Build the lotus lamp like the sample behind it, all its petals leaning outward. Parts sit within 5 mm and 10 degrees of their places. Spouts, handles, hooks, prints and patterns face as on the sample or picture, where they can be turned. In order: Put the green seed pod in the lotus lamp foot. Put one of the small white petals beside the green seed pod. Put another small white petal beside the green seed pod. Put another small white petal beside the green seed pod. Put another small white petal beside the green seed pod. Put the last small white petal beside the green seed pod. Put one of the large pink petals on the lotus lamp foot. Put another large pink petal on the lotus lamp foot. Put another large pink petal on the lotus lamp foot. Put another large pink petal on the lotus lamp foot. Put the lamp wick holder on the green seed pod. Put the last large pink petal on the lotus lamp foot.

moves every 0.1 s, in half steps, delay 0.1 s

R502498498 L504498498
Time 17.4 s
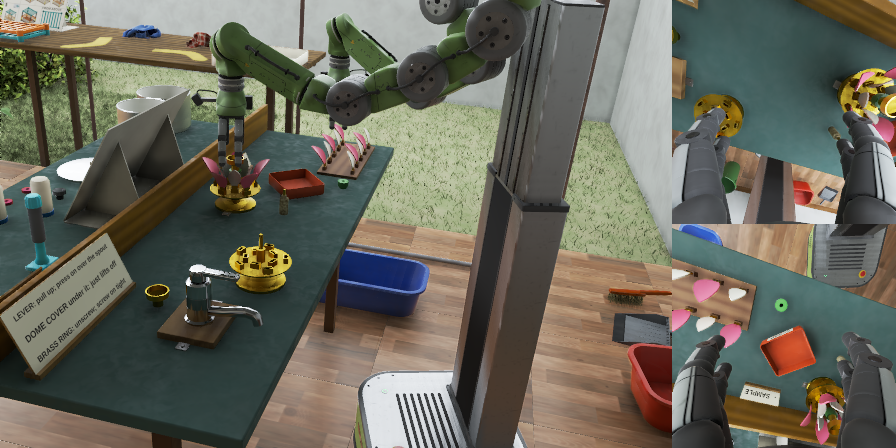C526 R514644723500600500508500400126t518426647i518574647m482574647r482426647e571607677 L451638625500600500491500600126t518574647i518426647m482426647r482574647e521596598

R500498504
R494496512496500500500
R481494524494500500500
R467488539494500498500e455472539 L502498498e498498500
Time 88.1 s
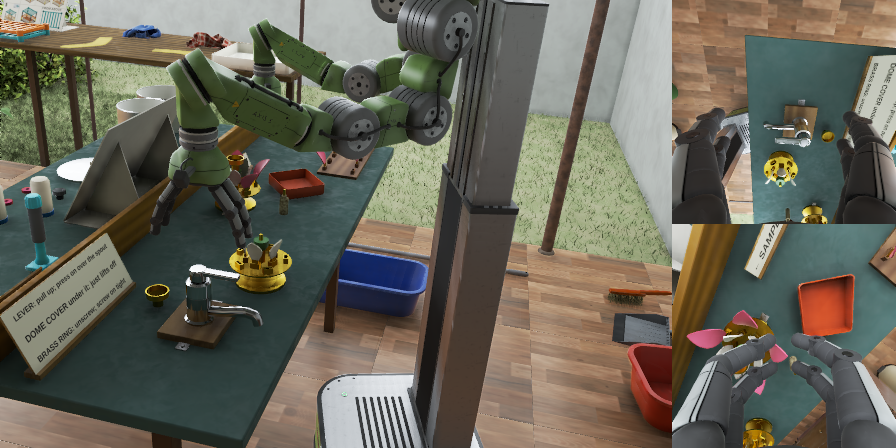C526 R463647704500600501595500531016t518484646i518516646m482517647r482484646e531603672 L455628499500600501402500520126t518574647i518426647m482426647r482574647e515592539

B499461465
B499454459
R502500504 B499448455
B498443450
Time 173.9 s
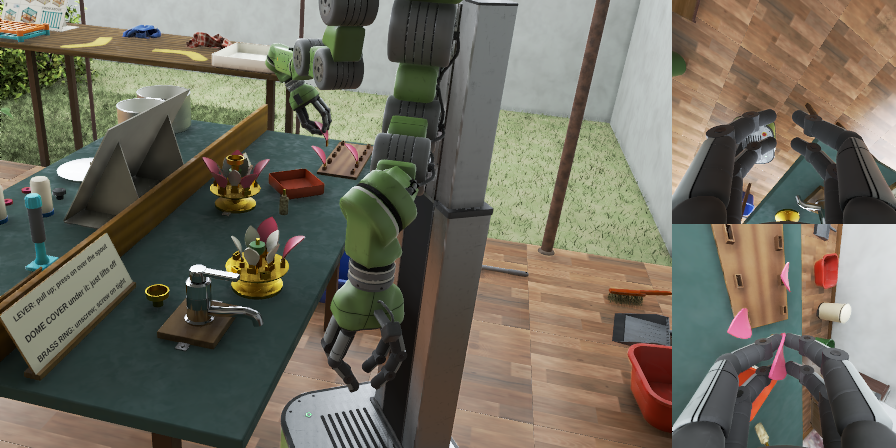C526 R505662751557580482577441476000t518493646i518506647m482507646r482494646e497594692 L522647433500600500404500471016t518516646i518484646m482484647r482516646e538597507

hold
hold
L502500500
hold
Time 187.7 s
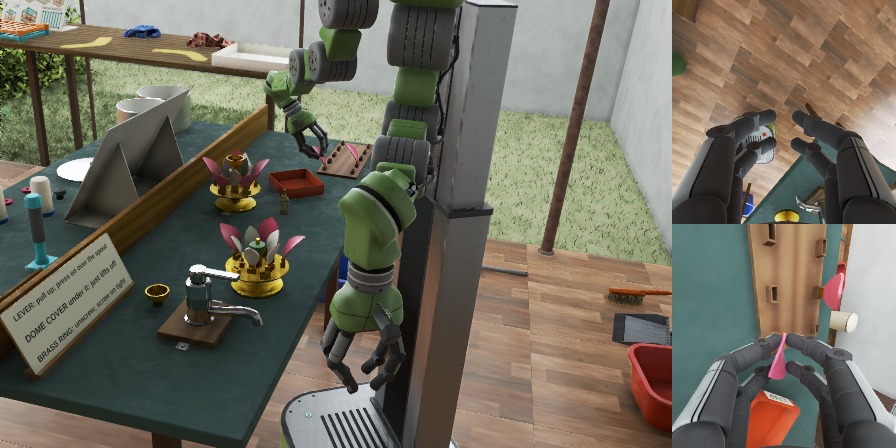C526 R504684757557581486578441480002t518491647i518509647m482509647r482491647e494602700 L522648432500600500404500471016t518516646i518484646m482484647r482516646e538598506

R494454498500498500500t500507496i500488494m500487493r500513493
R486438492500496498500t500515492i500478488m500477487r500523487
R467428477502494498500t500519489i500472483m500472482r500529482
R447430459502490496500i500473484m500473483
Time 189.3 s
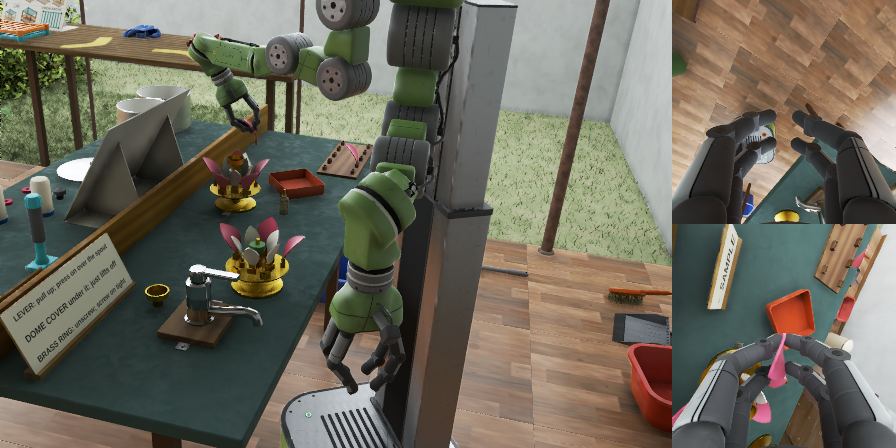C526 R451652714550587504585451518000t519493645i518507646m482507646r482493646e482588668 L522648432500600500404500471016t518516646i518484646m482484647r482516646e538598506

R436494403492488516500
R438494401492488516500
R444496399494490514500
R446498399494490512500
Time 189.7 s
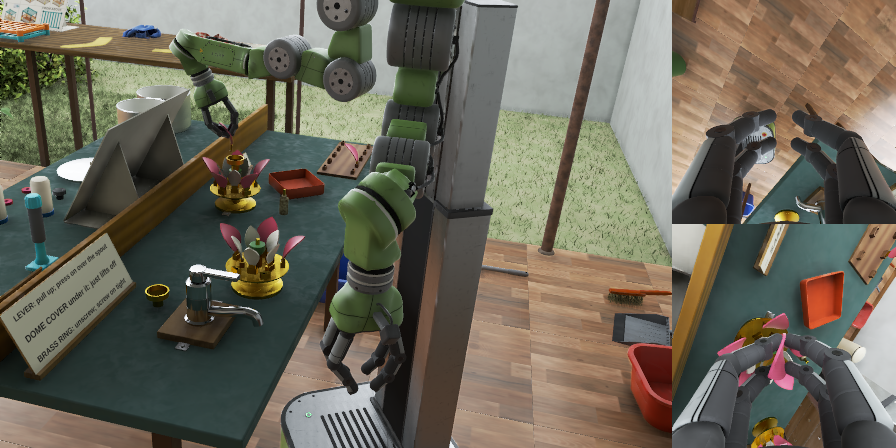C526 R437650694540592504588461528000t519493645i518507646m482507646r482493646e482588660 L522648432500600500404500471016t518516646i518484646m482484647r482516646e538598506

R450502397496492510500
R452504395496492508500
R456506391498492506500
R462506391498492506500
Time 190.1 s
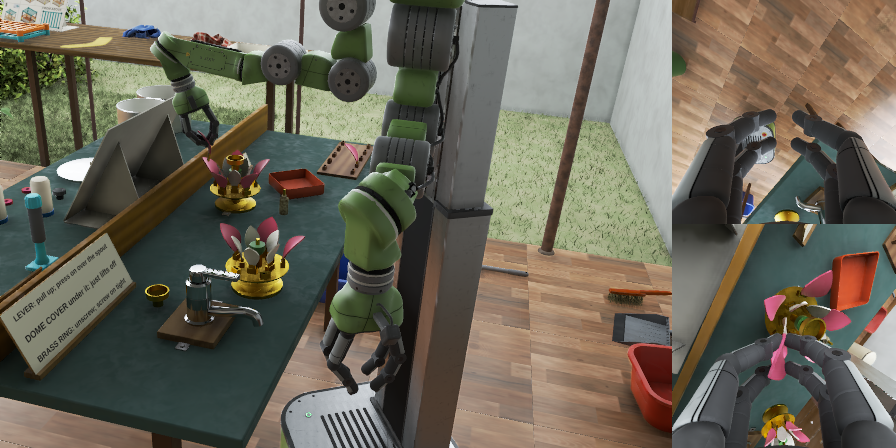C526 R426651673534594504588467535000t519493645i518507646m482507646r482493646e480590653 L522648432500600500404500471016t518516646i518484646m482484647r482516646e538598506

R468506389498492508500
R477508387498492506500
R485510386500492504500
R493510386500492504500
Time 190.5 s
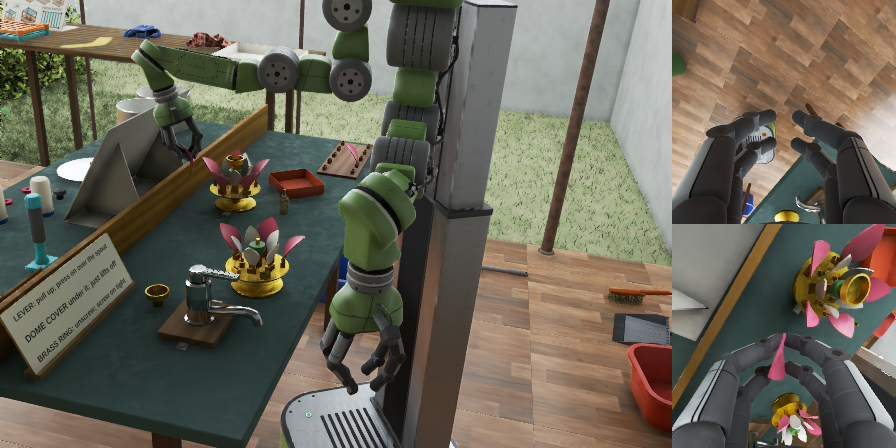C526 R419652650530595506587470540000t519493645i518507646m482507646r482493646e478593645 L522648432500600500404500471016t518516646i518484646m482484647r482516646e538598506

R503508386500492504500e501504458
R513510386502492502500e503498458
R523510386504490502500e503502456
R531512389504490500500e505512456 Le500500498
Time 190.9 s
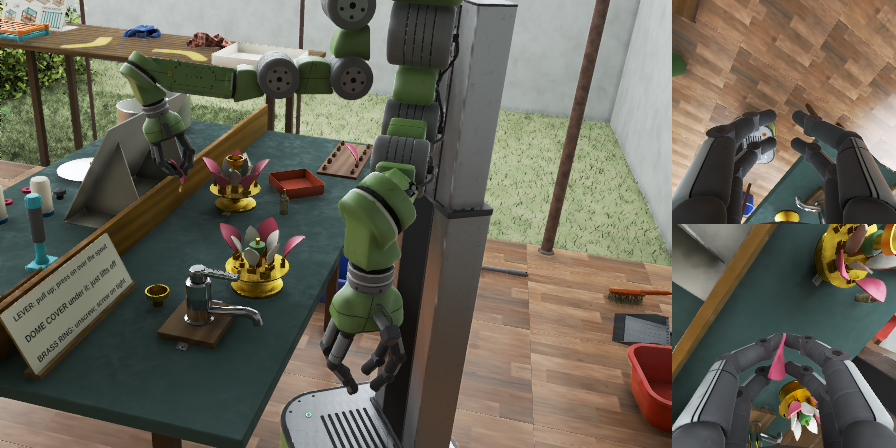C526 R419655626528595510584470545000t519493645i518507646m482507646r482493646e477594637 L522648432500600500404500471016t518516646i518484646m482484647r482516646e538598506

R538510393504490498500
R548510395504490496500
R556512401506490494500
R562512405506490492500
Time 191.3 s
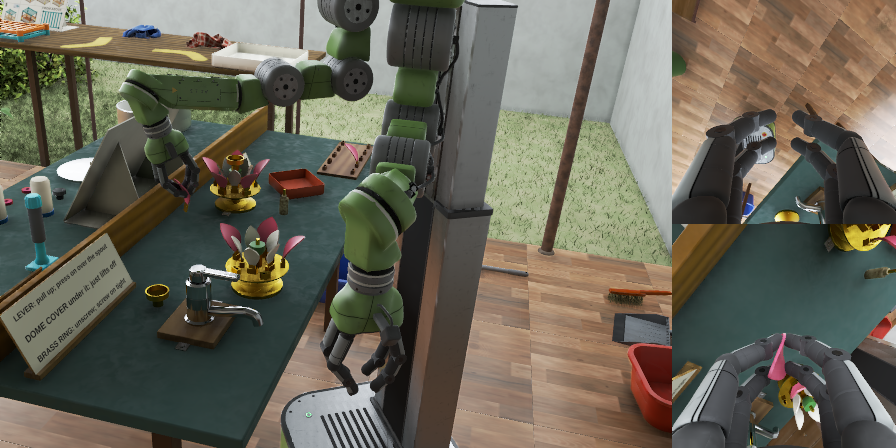C526 R427657603529594517580467550000t519493645i518507646m482507646r482493646e479596627 L522648432500600500404500471016t518516646i518484646m482484647r482516646e538598506

R566512405506490490500
R570512408508490490500
R570512408508490490500
R570514410508490488500
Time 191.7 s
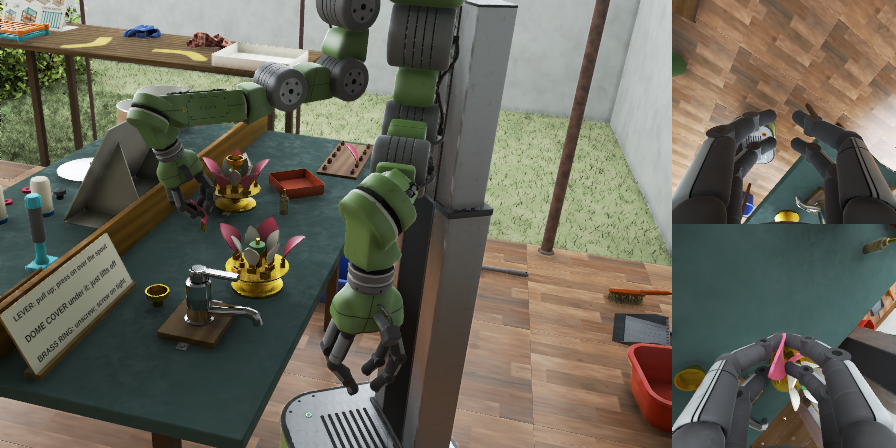C526 R440660583533591525574458553000t519493645i518507646m482507646r482493646e480596617 L522648432500600500404500471016t518516646i518484646m482484647r482516646e538598506

R566516415508492488500
R562516423506492490500
R551516437504492490500
R541516455502494492500
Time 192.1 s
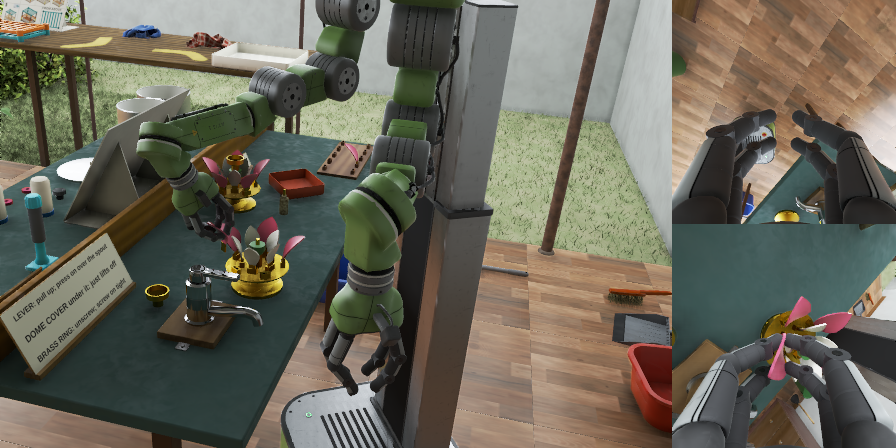C526 R453663566538586533567449555000t519493645i518507646m482507646r482493646e480595604 L522648432500600500404500471016t518516646i518484646m482484647r482516646e538598507

R527518475502498496500
R516518492
R508514502
R506510506
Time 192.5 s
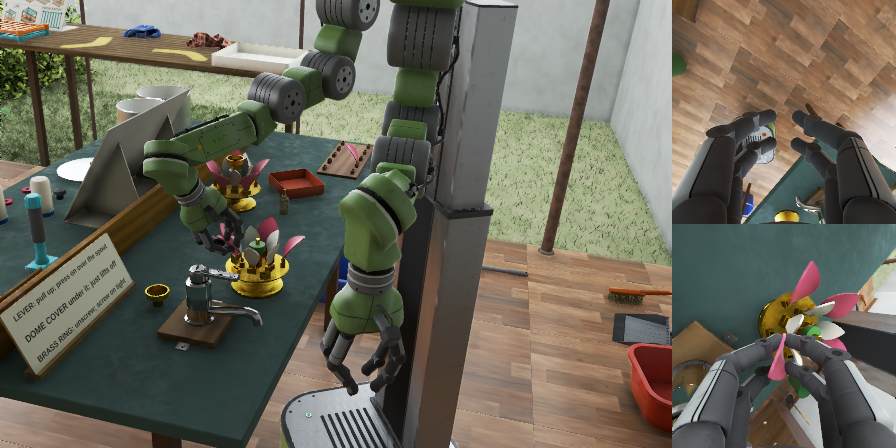C526 R458667560540584536564446555000t519493645i518507646m482507646r482493646e480597598 L522648432500600500404500471016t518516646i518484646m482484647r482516646e538598507

R504506506
hold
hold
hold
hold
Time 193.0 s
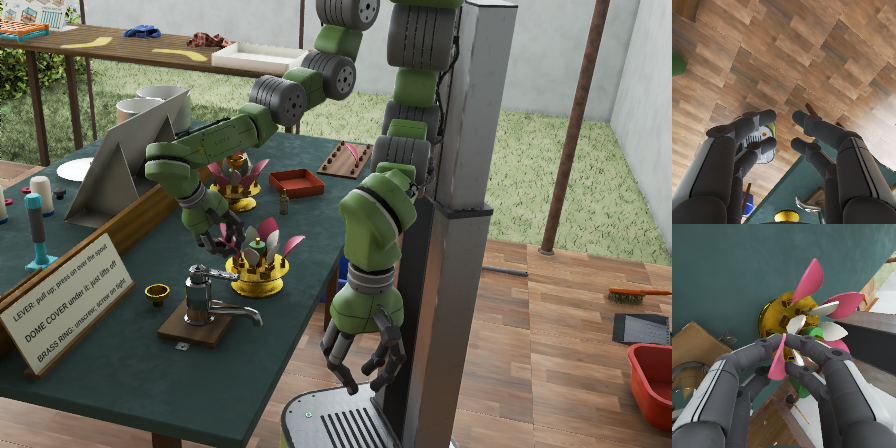C526 R458668561540585535564447555000t519493645i518507646m482507646r482493646e480599598 L522648432500600500404500471016t518516646i518484646m482484647r482516646e538598507

hold
R502498506
hold
hold
hold
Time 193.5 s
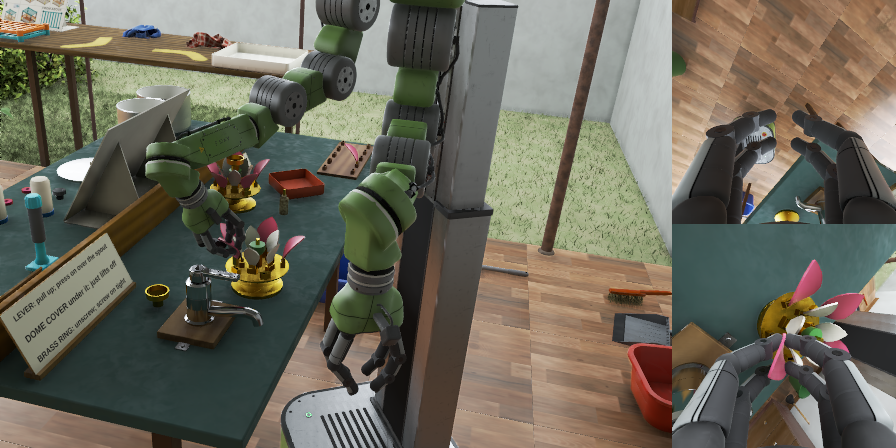C526 R458668561540585535564447555000t519493645i518507646m482507646r482493646e480599599 L522648432500600500404500471016t518516646i518484646m482484647r482516646e538598507

hold
R504500504498500500500
R506500504
R504504504498498500500e500496500
R504508504e498494496
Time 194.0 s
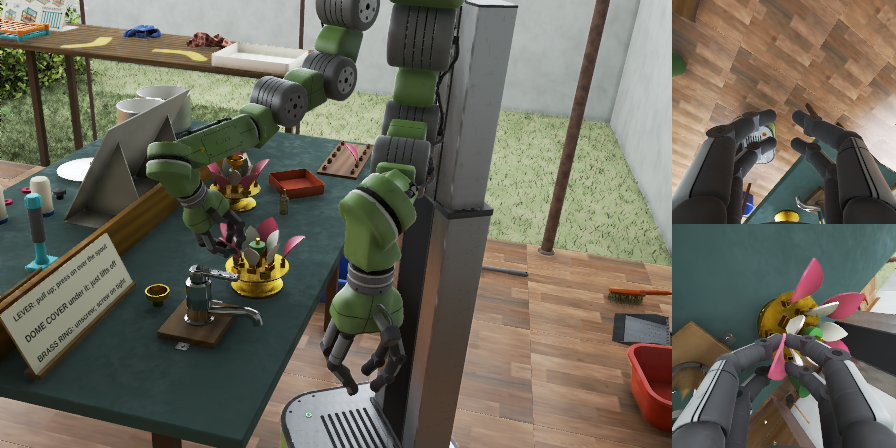C526 R459668561540585534564447556000t519493645i518507646m482507646r482493646e481599599 L522648432500600500404500471016t518516646i518484646m482484647r482516646e538598507

R502510502
R502510502
R500508502
R502508504
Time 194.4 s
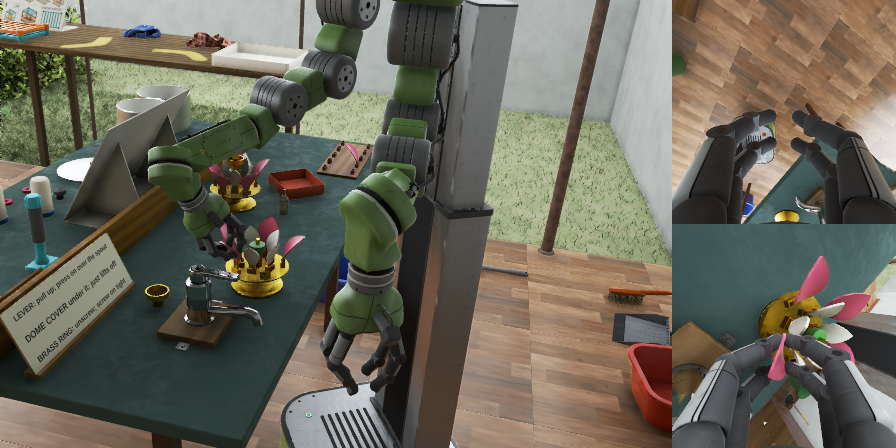C526 R459671561540585535564447556000t519493645i518507646m482507646r482493646e481599599 L522648432500600500404500471016t518516646i518484646m482484647r482516646e538598507

R502508504
R502508504
hold
Rt499518490i501473484m501474485r501528484
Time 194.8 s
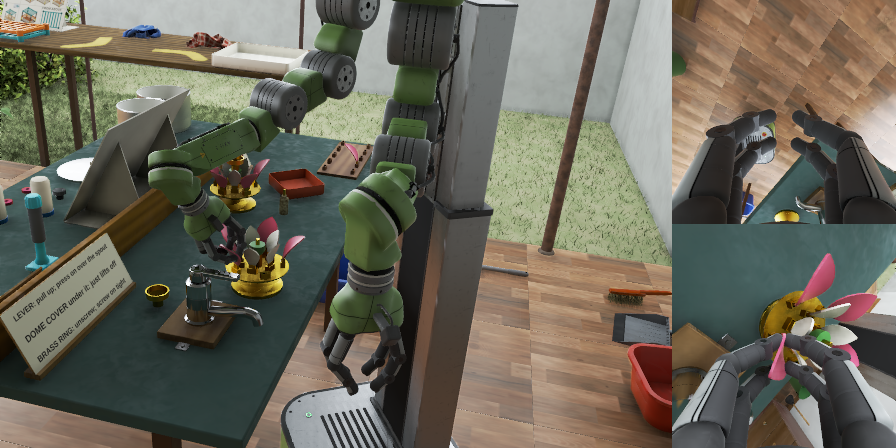C526 R459673561540585535564447556000t519493645i518507646m482507646r482493646e481601599 L522648432500600500404500471016t518516646i518484646m482484647r482516646e538598507

hold
hold
R500500500502500498500t500509495i500486493m500486493r500515493
R498500498504500494500t501500500i500499500m500499500r500501500
R498500500504500494500t500499500i500501500m500501500r500499500
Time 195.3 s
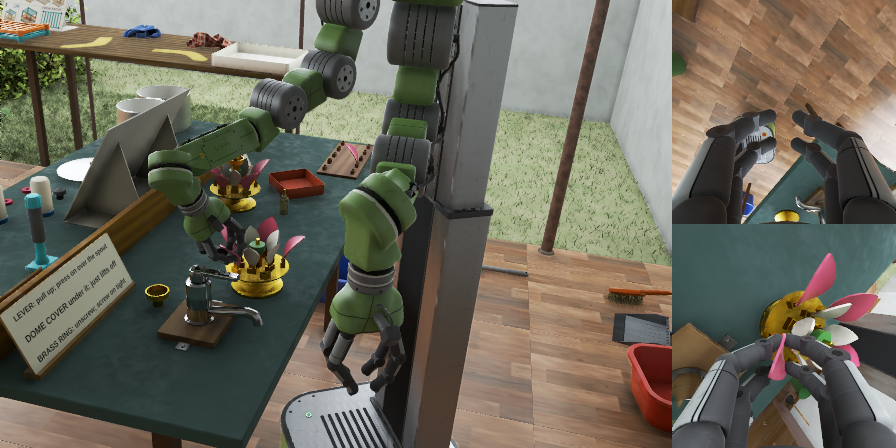C526 R459673561540585535563447556000t518493646i518507646m482507646r482493646e480601598 L522648432500600500404500471016t518516646i518484646m482484647r482516646e538598507

Rt500499500i500501500m500501500r500499500
Rt500498499i500502499m500501499r500498499
Ri500502499m500502499r500498499
Rt500493500i500507500m500507500r500493500
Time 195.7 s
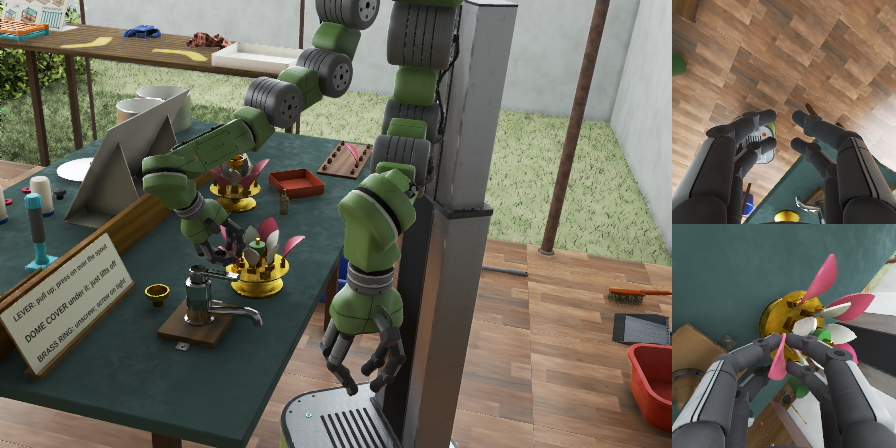C526 R458673561543583537562444555003t519490646i518509646m482509646r482491647e478599596 L522648431500600500404500471016t518516646i518484646m482484647r482516646e538598507

Rt500494501
hold
hold
R498494500t500494500i500507500m500507500r500494500
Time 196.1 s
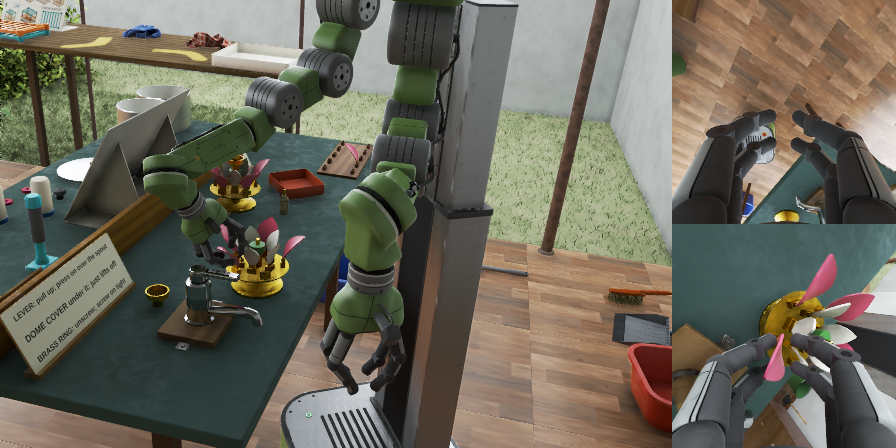C526 R458673561542583536562444555015t519484646i518516646m482516646r482484646e478599596 L522648432500600500404500471016t518516646i518484646m482484647r482516646e538598507

R492486494t500488500i500512500m500512500r500488500
R482476486500500502500t500484500i500516500m500516500r500484500
R472468479498500502500t500486500i500514500m500514500r500485500
R455464473492498508500
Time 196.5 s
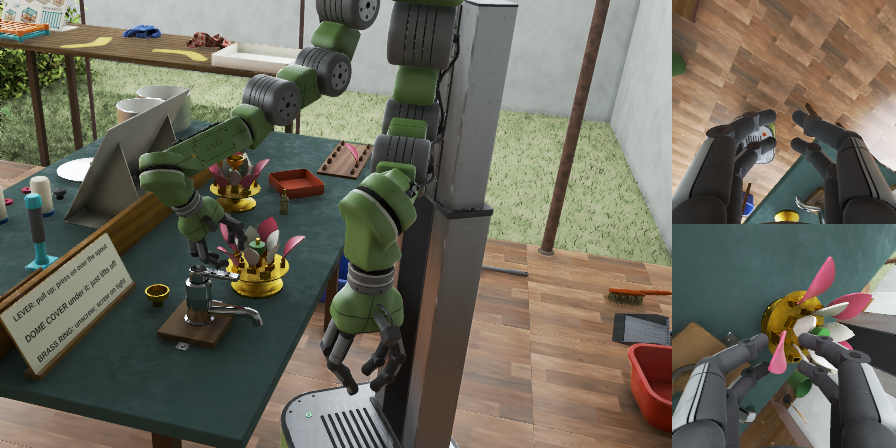C526 R456671559542583536562444555038t519473646i518526646m482526647r482474647e477597595 L522648432500600500404500471016t518516646i518484646m482484647r482516646e538597507

R437466471486494516500
R431472474480490522500m500502500
R434480483475488525500
R444490493473488525500
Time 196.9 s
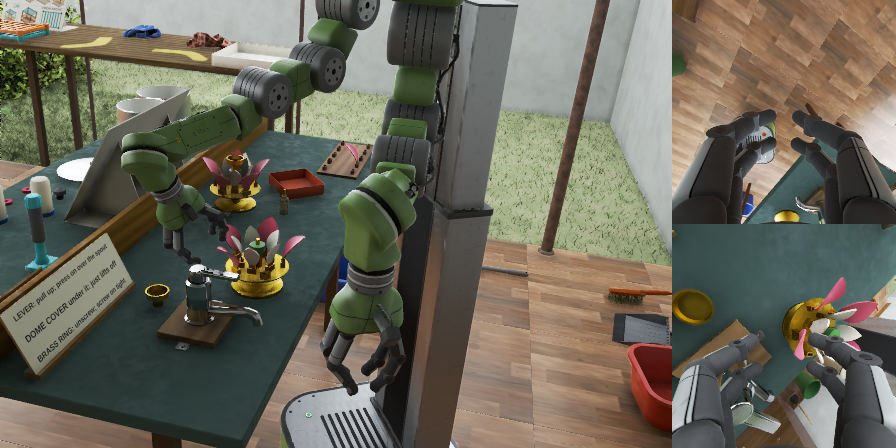C526 R444664553533589531565455562055t519464646i518535646m482535647r482465647e473593592 L522648432500600500404500471016t518516646i518484646m482484647r482516646e538598507

R452498499471488523500
R456506501471488523500e515532538
R452512497474488521500
R452518493476490519500
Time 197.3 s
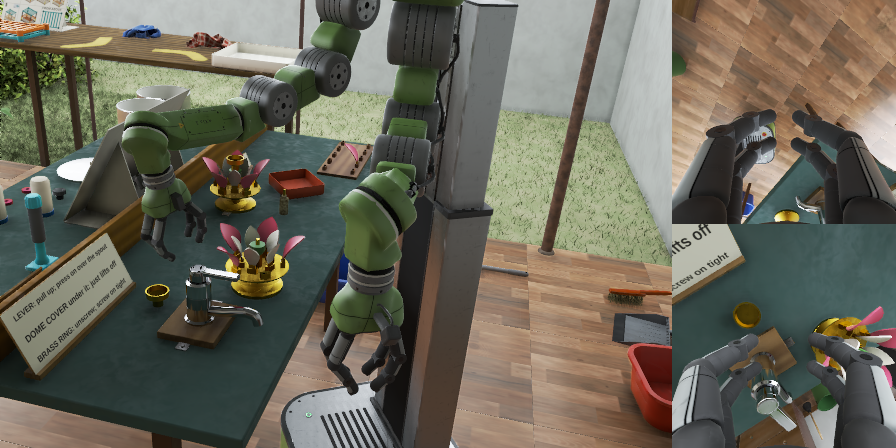C526 R433664551515598515564479574055t519464646i518535646m482535647r482464647e476600599 L522648432500600500404500471016t518516646i518484646m482484647r482516646e538597507

R456526491480492518500
R470530493486494514500
R482530496492496508500
R492528500496498504500
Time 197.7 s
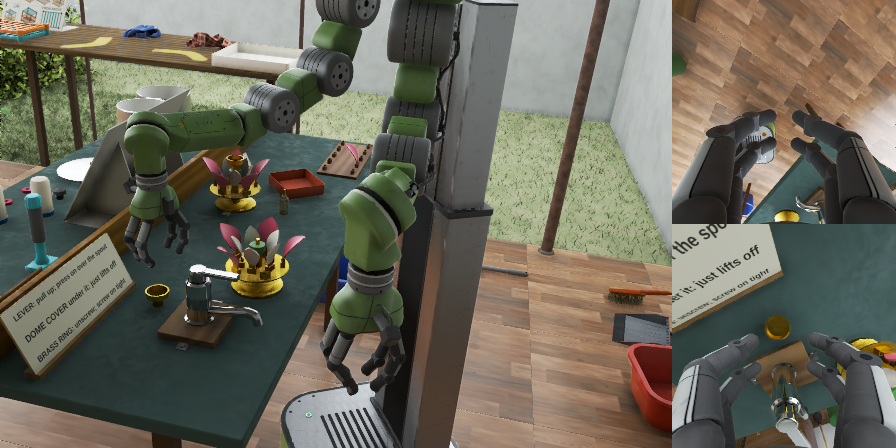C526 R423669549502600502561497579055t519464646i518535646m482535647r482464647e476605603 L522648432500600500404500471016t518516646i518484646m482484647r482516646e538597507

R498520502
R502510504
hold
hold
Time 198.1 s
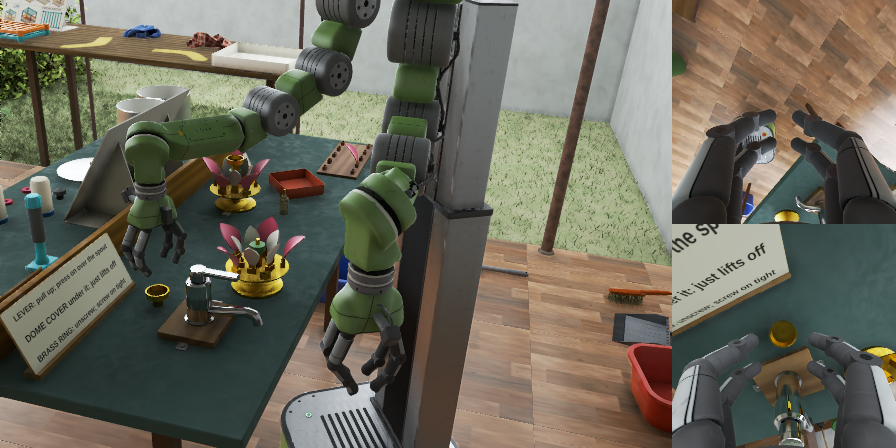C526 R422674549501600500561500580055t519464646i518535646m482535647r482464647e476606604 L522648432500600500404500471016t518516646i518484646m482484647r482516646e538597507

R502510502
R502526502500500502500
R502548502
R502562502
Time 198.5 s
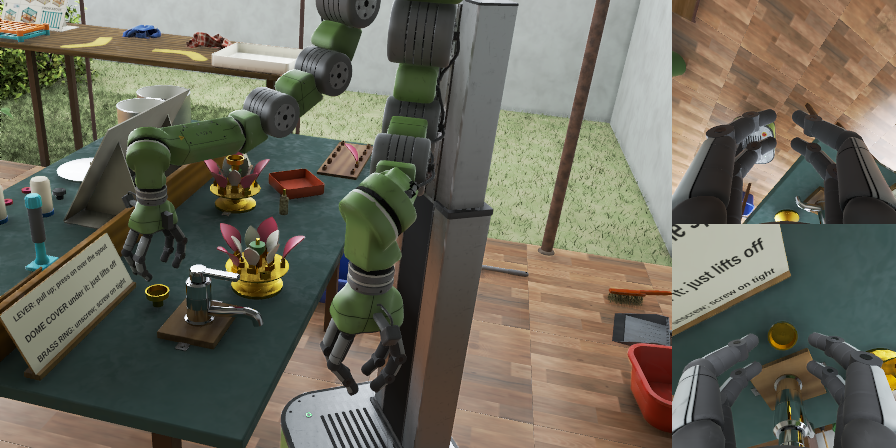C526 R422677549500600500561500580055t519464646i518535646m482535647r482464647e476607604 L522648432500600500404500471016t518516646i518484646m482484647r482516646e538597507

R502564502
R502554502
R502536504
R502522504
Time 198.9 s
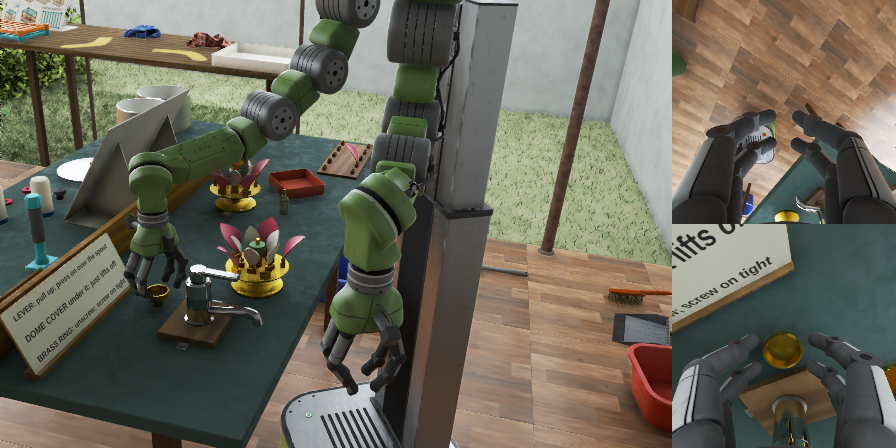C526 R422690549500600501561499580055t519464646i518535646m482535647r482464647e475608602 L522648432500600500404500471016t518516646i518484646m482484647r482516646e538597507

hold
hold
hold
R500500502t500505500i500495500m500494500r500505500
Rt500511500i500489500m500489500r500511500
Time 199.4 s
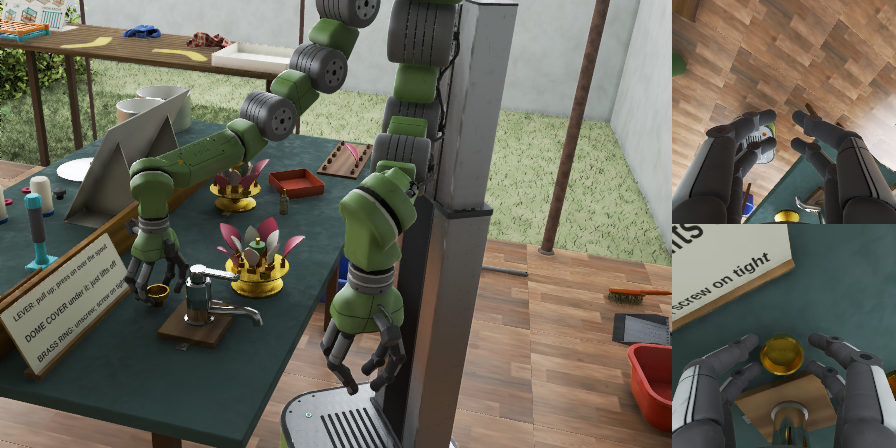C526 R422692549500600500561500580055t519464646i518535646m482535647r482464647e475609602 L522648432500600500404500471016t518516646i518484646m482484647r482516646e538597507

R500502502t500512500i500488500m500488500r500512500
Rt500501500i500499500m500498500r500502500
Rt500504499i500493498m500493498r500507498
R502500502t500508497i500488496m500487496r500512496
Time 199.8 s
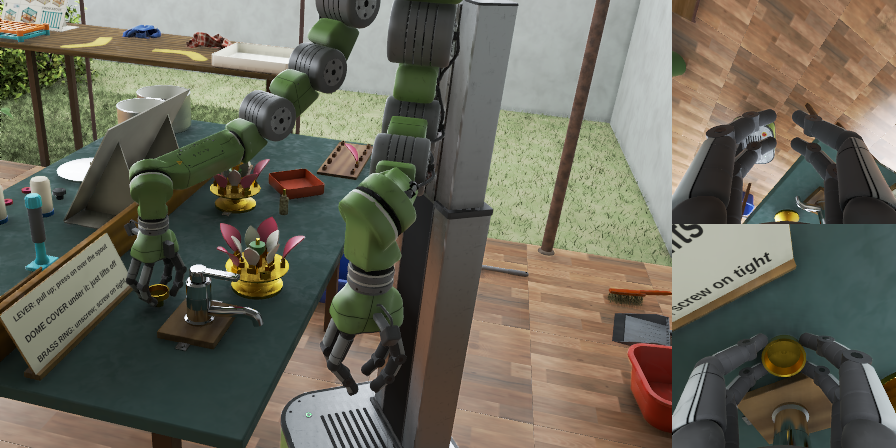C526 R422692549500600500561500580035t519474646i518526646m482526647r482474647e475608602 L522648432500600500404500471016t518516646i518484646m482484647r482516646e538597507

R502502502t500511497i500485496m500485496r500515496
R502500502i500488497r500512497
R502490504m500489497
R504476504i500488497m500488497r500513497
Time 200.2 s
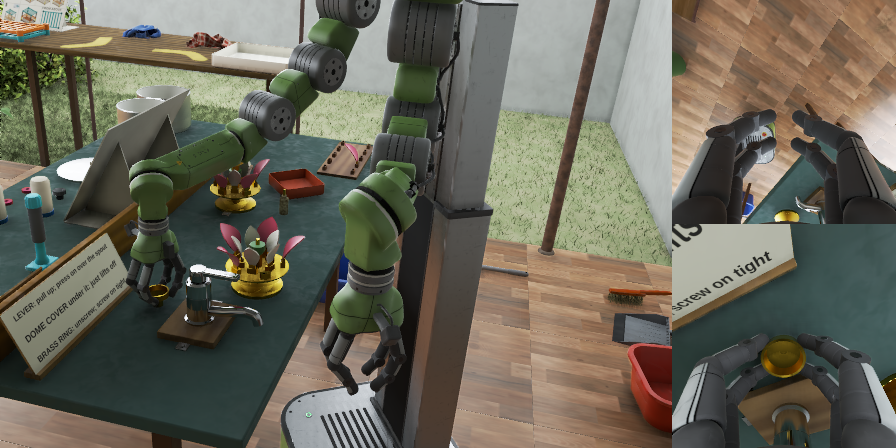C526 R422693548500600500561500580030t519476645i518523645m482522646r482477645e474608601 L522648432500600500404500471016t518516646i518484646m482484647r482516646e538597507

R508450508
R518430512t499508498
R535416525t499509498i500487496m500486496r500513496
R555412535t499510497i500485495m500484495r500515495
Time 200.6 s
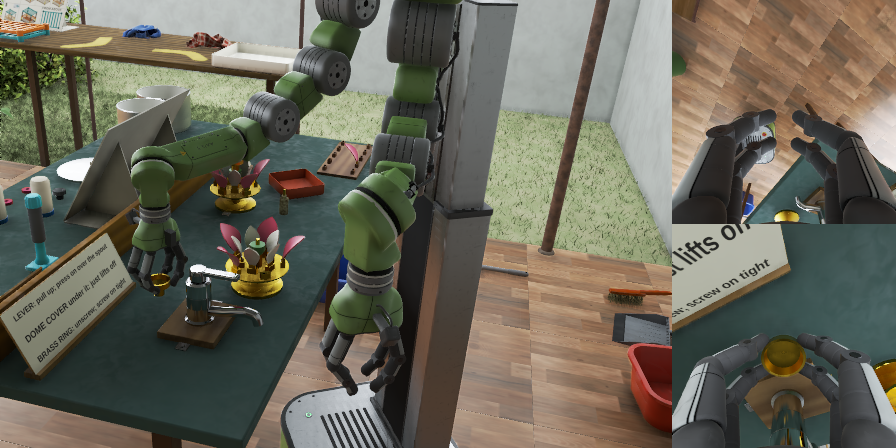C526 R423684549499600500561500580030t519476646i518523646m482522646r482477646e478610604 L522648432500600500404500471016t518516646i518484646m482484647r482516646e538597507

R569416546502500500500t499512497i500483495m500483494r500517494
R575422548t499512496i500483494
R581428548
R585434548m500483494
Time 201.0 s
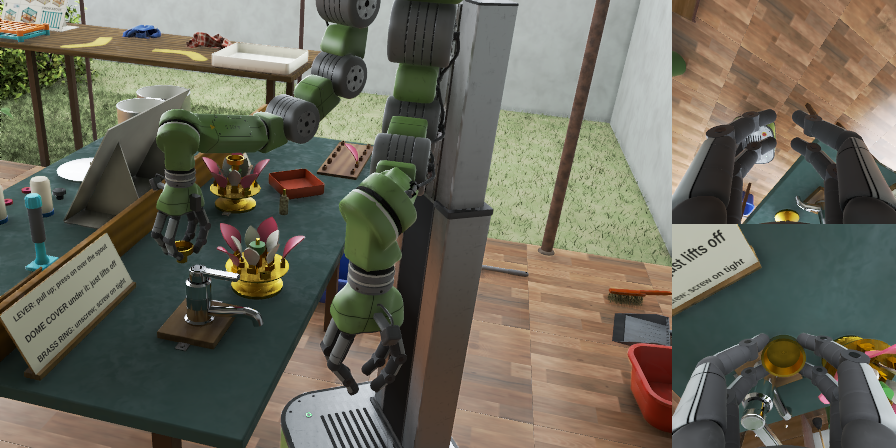C526 R436667557498600500561501580030t519477646i518522645m482522646r482477646e489613614 L522648432500600500404500471016t518516646i518484646m482484647r482516646e538597507

R591446548
R597460548500500496500
R599478546
R593492542
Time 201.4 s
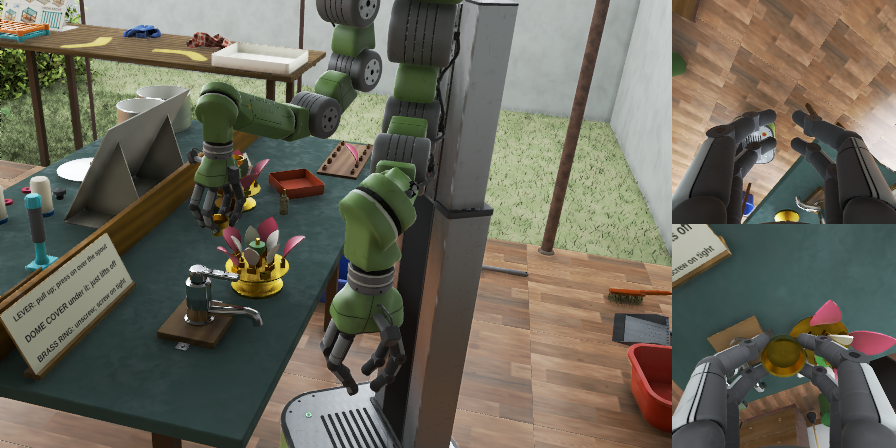C526 R454656566499600499561501580029t519477646i518522645m482522646r482477646e501613625 L522648432500600500404500471016t518516646i518484646m482484647r482516646e538597507

R577504536
R557514525
R534520515
R516522508
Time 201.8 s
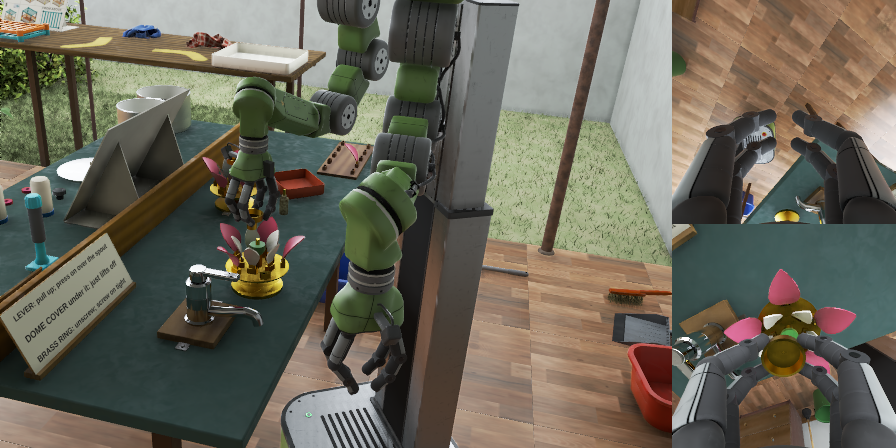C526 R470656572499600499561501579029t519477646i518522645m482522646r482477646e510615635 L522648432500600500404500471016t518516646i518484646m482484647r482516646e538597506

R506518504
R502514504
hold
hold
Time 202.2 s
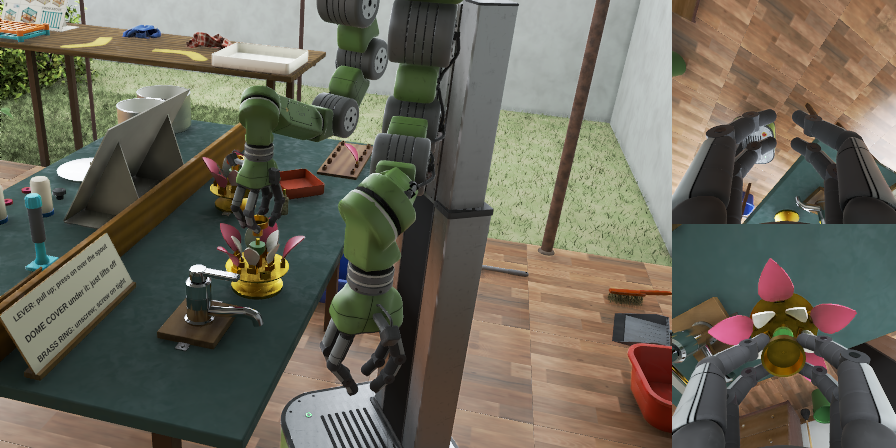C526 R472660573500600500561500580029t519477646i518522645m482522646r482477646e512617637 L522648432500600500404500471016t518516646i518484646m482484647r482516646e538597507

R502500502
hold
hold
R502502500
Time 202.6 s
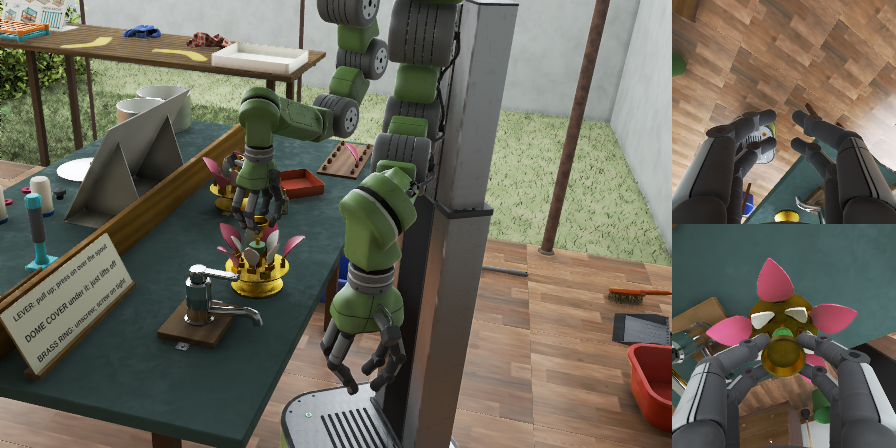C526 R472661573500600500561500579029t519477646i518522645m482522646r482477646e512617637 L522648432500600500404500471016t518516646i518484646m482484647r482516646e538597507

R502508500
R502510500500498500500
R502508502
R502508502
